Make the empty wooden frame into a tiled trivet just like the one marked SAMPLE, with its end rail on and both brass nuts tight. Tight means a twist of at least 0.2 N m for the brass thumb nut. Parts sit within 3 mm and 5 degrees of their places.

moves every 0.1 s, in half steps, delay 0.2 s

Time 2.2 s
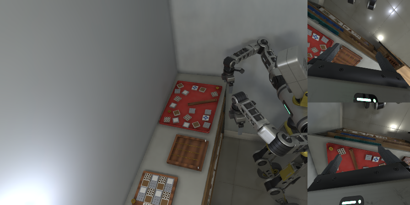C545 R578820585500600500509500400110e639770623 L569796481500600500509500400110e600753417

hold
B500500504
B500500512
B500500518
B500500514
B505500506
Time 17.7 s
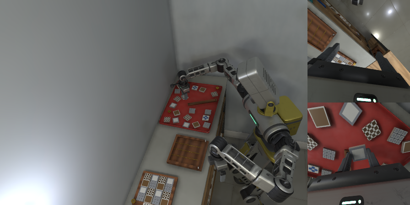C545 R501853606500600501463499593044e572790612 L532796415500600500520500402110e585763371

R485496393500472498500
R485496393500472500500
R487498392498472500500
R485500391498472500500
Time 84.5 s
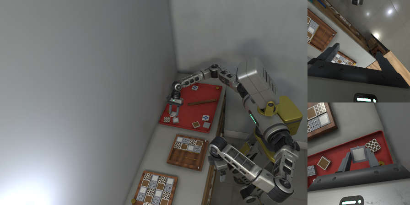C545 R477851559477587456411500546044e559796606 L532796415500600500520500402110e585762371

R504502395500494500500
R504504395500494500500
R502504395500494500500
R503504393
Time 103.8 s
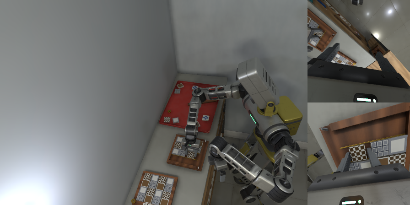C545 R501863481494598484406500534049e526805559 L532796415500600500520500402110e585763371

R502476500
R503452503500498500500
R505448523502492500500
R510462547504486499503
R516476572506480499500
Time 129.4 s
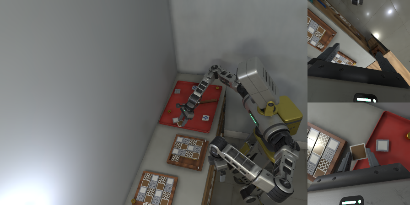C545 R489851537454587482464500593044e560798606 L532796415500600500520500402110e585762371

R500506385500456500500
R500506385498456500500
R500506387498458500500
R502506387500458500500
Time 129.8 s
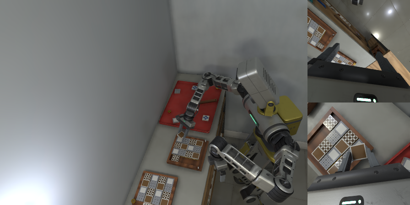C545 R489852513462587469436500577044e547804595 L532796415500600500520500402110e585762371

R502506387500456500500
R503504389500456500500
R502504397498460500500
R503504420498470500500
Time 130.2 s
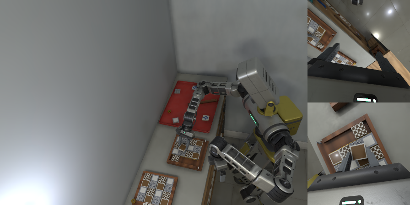C545 R489853489474587458415500553044e535809579 L532796415500600500520500402110e585762371

R500502445500478500500
R500500473
R500500492
hold
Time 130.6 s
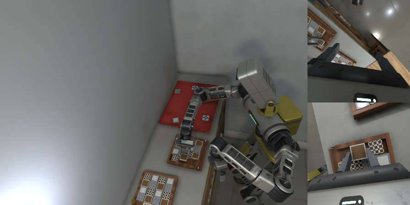C545 R490854473484587453406500534044e529810565 L532796415500600500520500402110e585762371

hold
R500518502508500498500
R500536502515500495500e491494477
R500534500e494498481
R496520501504500499500
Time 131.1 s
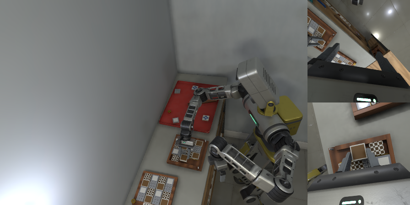C545 R490856473484588455406500534044e528811563 L532796415500600500520500402110e585762371

R490510502
R482504504
R482504504492500502500
R488504503485500505510
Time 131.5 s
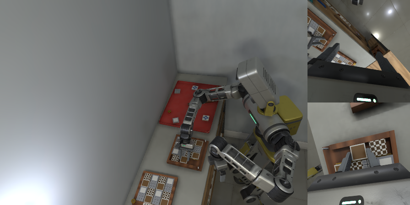C545 R489861473486590460406500534044e528811561 L532796415500600500520500402110e585762371

R494504501487500505505
hold
hold
hold
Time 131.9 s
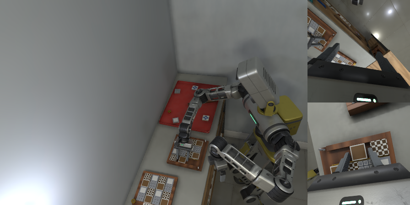C545 R486862474484587453406500534049e529812563 L532796415500600500520500402110e585762371

hold
R500474500
R499450506502500500500
R499448531506496499500
R498464558510492498503
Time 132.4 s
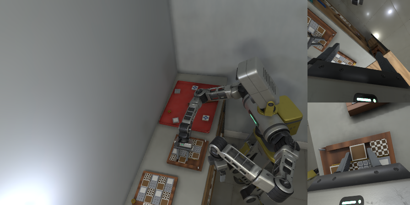C545 R486860474484587453406500533049e529812564 L532796415500600500520500402110e585762371

R494480587513488495500
R492490606517484494500
R492496614519484494500
R492498616520484496503
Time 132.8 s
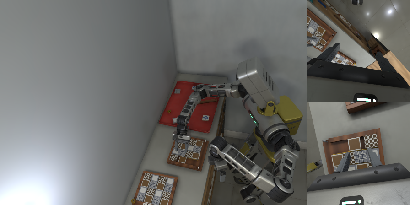C545 R486852485487590458404500529052e530806570 L532796415500600500520500402110e585762371

R492502616522484495500
R491502617522484495500
R491506617522484495500
R491508617520484498503
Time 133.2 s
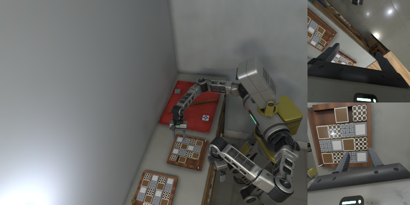C545 R484851510494595470401500517055e534802581 L532796415500600500520500402110e585762371

R492512616520482500500
R491512617520484500500
R490514615520484500500
R491514608520486500500
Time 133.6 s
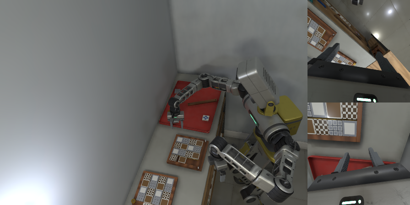C545 R482852532499598482400500506058e539799588 L532796415500600500520500402110e585762371

R492512588516488501500
R495506560510492500503
R497502531506496501500
hold
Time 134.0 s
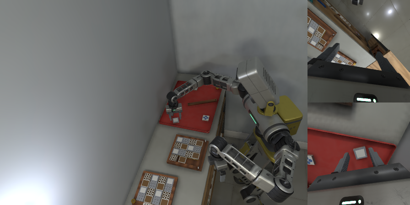C545 R480855557500600497400500494058e543798593 L532796415500600500520500402110e585762371

hold
hold
hold
R500526500
R500548500
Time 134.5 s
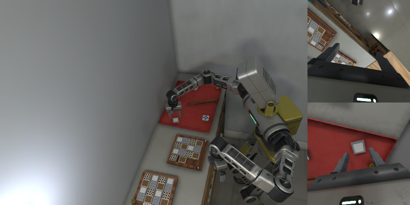C545 R480856561500600500400500492061e544798594 L532796415500600500520500402110e585762371

R500554500
R500542498
R500524500
hold
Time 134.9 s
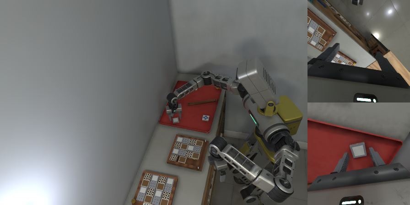C545 R480863561500600500400500492061e544800593 L532796415500600500520500402110e585762371

R500500500
R500500500500500500476
hold
hold
hold
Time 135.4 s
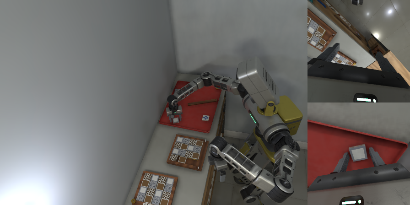C545 R480866561500600500400500492061e544801593 L532796415500600500520500402110e585762371

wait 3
R500500500500500500491
hold
hold
R500470500
R501442496
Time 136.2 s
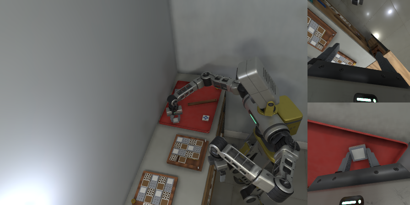C545 R480866561500600500400500492044e544801593 L532796415500600500520500402110e585762371

R505432474500504500500
R511442448500506500500e488480492
R516462423500510500500e480486482
R522484405500512500500
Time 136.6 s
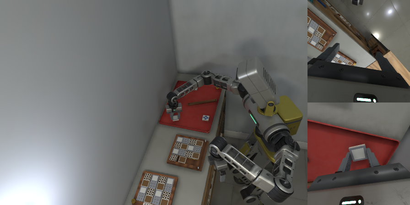C545 R480857559500600500400500493044e544798594 L532796415500600500520500402110e585762371

R524494394500514498500
R523494391500514500500
R523496389500514500500
R525500390500514500500
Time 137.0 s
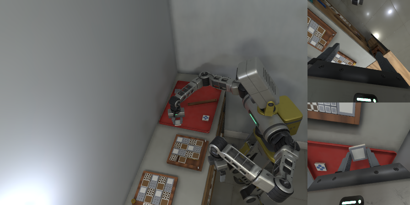C545 R485852540500600500400500502044e538797588 L532796415500600500520500402110e585762371

R525500390498514500500
R523502391498514500500
R523504391500514500500
R523508391500516500500
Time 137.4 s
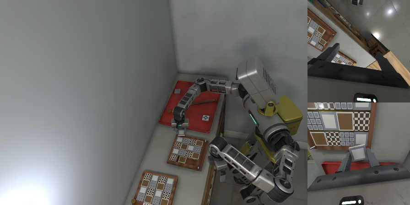C545 R489851519500600501401500511044e531799576 L532796415500600500520500402110e585762371

R525510390500516500500
R526512392498514500500
R524510393498514500500
R523510399500514500500
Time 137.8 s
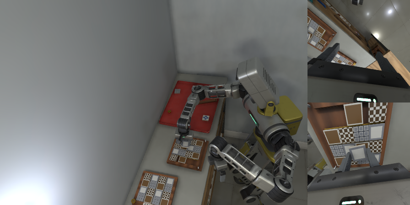C545 R495853493500600501403500523044e525802558 L532796415500600500520500402110e585762371

R519508418500510500500
R512506444498506500500
R505502474
hold
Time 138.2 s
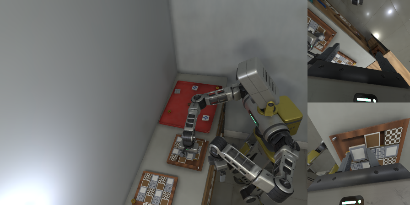C545 R500855472500600501405500532044e523803540 L532796415500600500520500402110e585762371

R500500500
hold
R500502500502500500500
R500518500510500498500
R500534502516500497500
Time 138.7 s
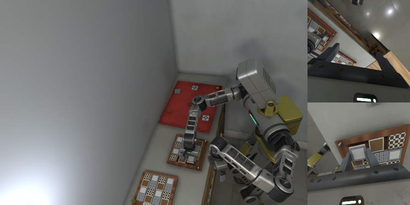C545 R500856469500600500406500533044e523803538 L532796415500600500520500402110e585762371

R500534500512500497500
R498522500
R490510502
R480504504
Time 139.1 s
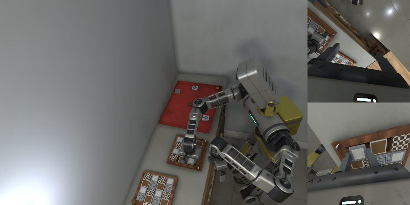C545 R500861469502600508406499533044e524805533 L532796415500600500520500402110e585762371

R482504504492500502500
R490504500485500505510
R494504499487500505505
hold
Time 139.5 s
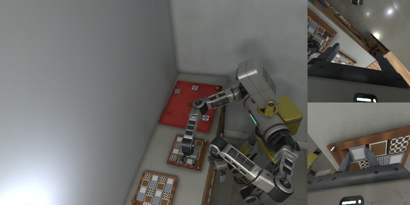C545 R498862470502600508406499533044e524805533 L532796415500600500520500402110e585762371

hold
hold
hold
R500472502
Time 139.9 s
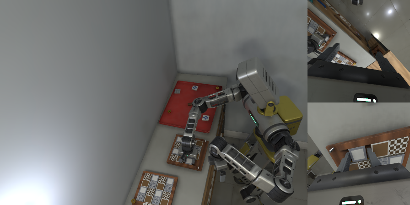C545 R497863470500600500406500533049e524806537 L532796415500600500520500402110e585762371

R500448508500502500500
R498446529496508501500
R498464556494514501500
R495482583494520501500
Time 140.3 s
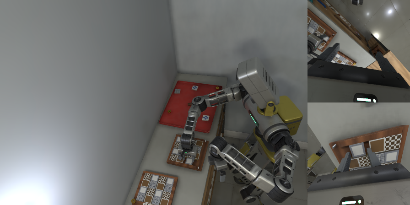C545 R497856471499600500406500534049e523804538 L532796415500600500520500402110e585762371

R495492601493524504503
R495496610491526504500
R494496612491526504500
R493498610493526504500
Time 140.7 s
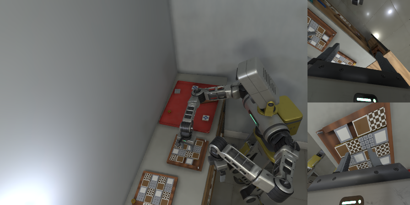C545 R496852489496600495413499549052e524803556 L532796415500600500520500402110e585762371

R493498610493526506500
R494496612493526506500
R492496612493526506500
R491498610493526508500
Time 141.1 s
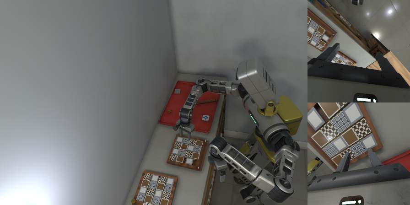C545 R495852510492599490422500563052e533802579 L532796415500600500520500402110e585762371

R494500612493528508503
R494500612493528508500
R492500612493526508500
R492500612495526507500
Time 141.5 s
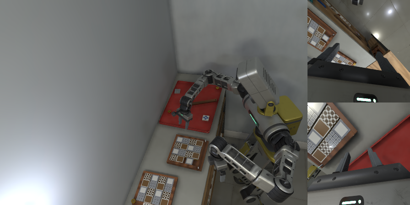C545 R493851534484598487436500577053e547800597 L532796415500600500520500402110e585762371

R492500614496526509500
R492502612496526509500
R492504614496526509500
R492504614496526509500
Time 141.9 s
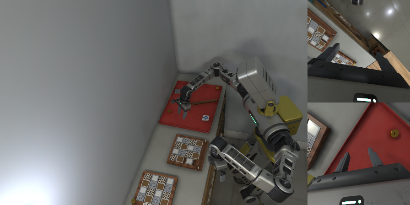C545 R491851561474596487454500589055e563795608 L532796415500600500520500402110e585762371

R492502614498528509503
R492504614498528509500
R492506614498526511500
R492506616498526511500
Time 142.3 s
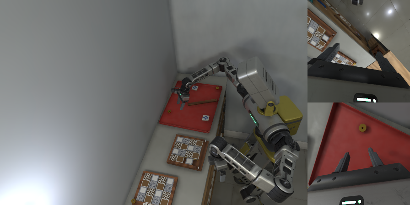C545 R489852585466594490473500596058e574789613 L532796415500600500520500402110e585762371

R494504614500526510500
R492504614500526510500
R492506614500526510500
R494506616500528510500
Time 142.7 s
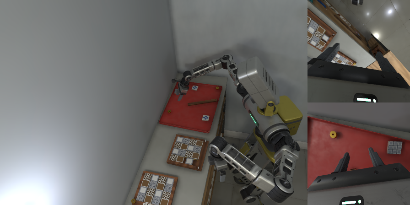C545 R488853610458591497492500600058e580786614 L532796415500600500520500402110e585762371

R495504610502526510500
R496504587502520508500
R496502558501514506500
R496502529
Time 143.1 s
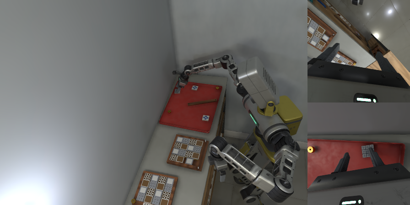C545 R486854633452587505511500599058e581786615 L532796415500600500520500402110e585762371

hold
R500500500
hold
hold
hold
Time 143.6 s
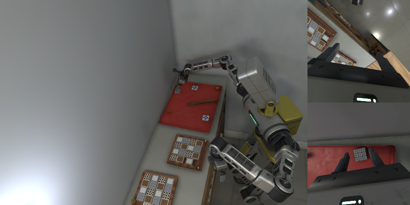C545 R486854639450586508515500599058e579787614 L532796415500600500520500402110e585762371

R500524500
R500548498
R500554498
R500542500
R500524502
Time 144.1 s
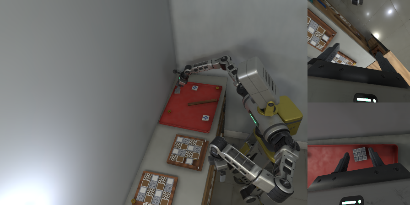C545 R486859639451587508515500599058e578788614 L532796415500600500520500402110e585762371

R500508500
hold
R500500500500500500479
R500500500
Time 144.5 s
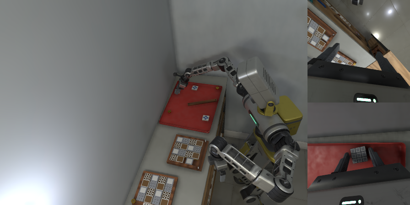C545 R486865639450587508515500599058e576790613 L532796415500600500520500402110e585762371

hold
hold
hold
R500500500500500500491
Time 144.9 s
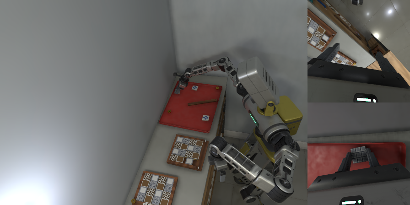C545 R486865639450586508515500599044e576790614 L532796415500600500520500402110e585762371

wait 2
R500472500
R501446496
R503434475500496500500
R505442450500488500500
R510464424500482500500
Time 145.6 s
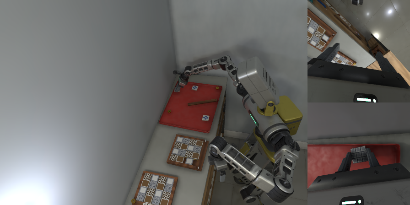C545 R486858638450586508515500599044e578788614 L532796415500600500520500402110e585762371

R512486405500478500500
R514496393500476500500
R513496389498474500500
R515498388498474498500
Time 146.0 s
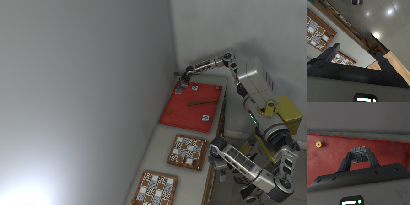C545 R488851621450586501501499600044e584783615 L532796415500600500520500402110e585762371

R515498388500474498500
R513498389500476500500
R513498389498476500500
R515498388498474500500
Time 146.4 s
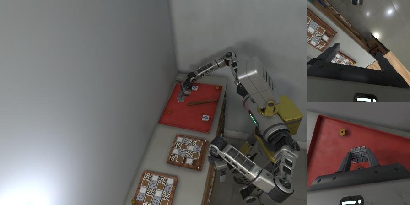C545 R491851597451587492483499598044e586781615 L532796415500600500520500402110e585762371

R515498388500474500500
R517500388500474500500
R515500388500474498500
R515500388500474498500
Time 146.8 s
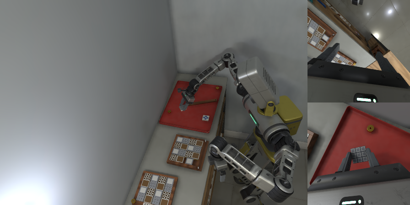C545 R494850573453586483465500594044e583783615 L532796415500600500520500402110e585762371

R515500388498476500500
R517500388498476500500
R515500388500474500500e440538476
R515502388500474500500e434540467
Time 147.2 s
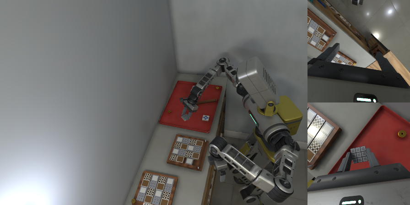C545 R498850549457587474448500586044e575790613 L532796415500600500520500402110e585762371

R515502390500474500500
R519506389500474500500
R515504390498476500500
R515504390498476500500
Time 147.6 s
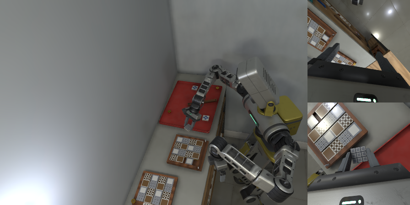C545 R501851526463587467433500574044e561799607 L532796415500600500520500402110e585762371

R515504390500476500500
R517506390500474500500
R517506390500474500500e440526421
R517506390500476500500e443520418
